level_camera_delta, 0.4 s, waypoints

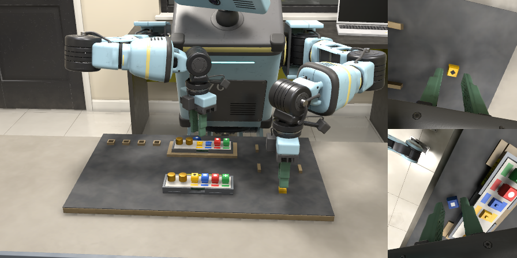R 5 591 1236, 0 100 0, 61 0 -80, 26. L 206 590 961, 0 100 0, -10 0 -99, 30. Base. Camera 644, -1 43 90, 100 1 0

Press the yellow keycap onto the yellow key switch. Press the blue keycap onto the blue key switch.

R500521500500500500500 L500522500500500500501 B500500500
